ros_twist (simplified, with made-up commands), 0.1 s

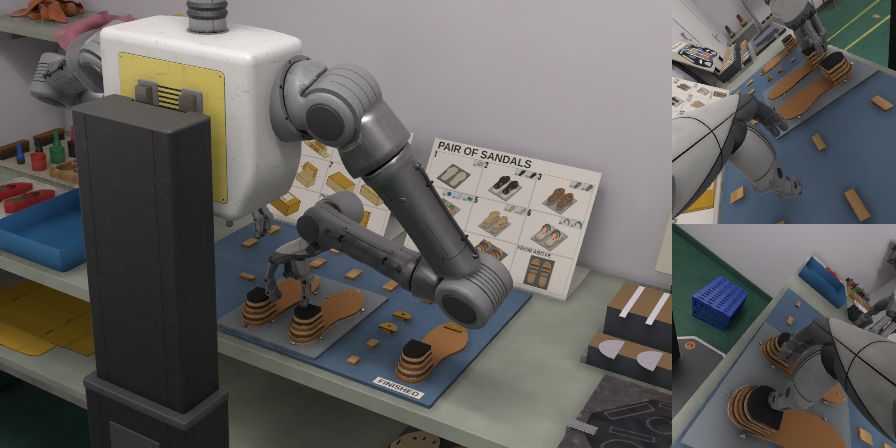R 264 -16 90, -1 -3 -100, 0 100 -3, 50, tips 13 18 135, 26 85 136, 7 85 136, -11 43 71. L 442 235 118, 0 0 -100, 0 100 0, 75, tips 11 -5 134, 26 -96 136, 7 -96 136, -11 -44 71. Base. Camera -1089 -947 989, 78 48 -41, 53 -85 3

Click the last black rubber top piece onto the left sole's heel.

right_twist: {linear: {x: -0.004, y: -0.001, z: 0.040}, angular: {x: 0.00, y: 0.00, z: 0.00}}
right_gripper: {position: 0.048}
right_thumb: {thumb_x: 0.000, thumb_y: 0.000, thumb_z: 0.000}
right_index: {index_x: 0.000, index_y: 0.000, index_z: 0.000}
right_middle: {middle_x: 0.000, middle_y: 0.000, middle_z: 0.000}
right_ring: {ring_x: 0.000, ring_y: 0.000, ring_z: 0.000}
left_twist: {linear: {x: 0.000, y: 0.000, z: 0.000}, angular: {x: 0.00, y: 0.00, z: 0.00}}
left_gripper: {position: 0.075}
left_thumb: {thumb_x: 0.000, thumb_y: 0.000, thumb_z: 0.000}
left_index: {index_x: 0.000, index_y: 0.000, index_z: 0.000}
left_middle: {middle_x: 0.000, middle_y: 0.000, middle_z: 0.000}
left_ring: {ring_x: 0.000, ring_y: 0.000, ring_z: 0.000}
cmd_vel: {linear: {x: 0.000, y: 0.000}, angular: {z: 0.00}}
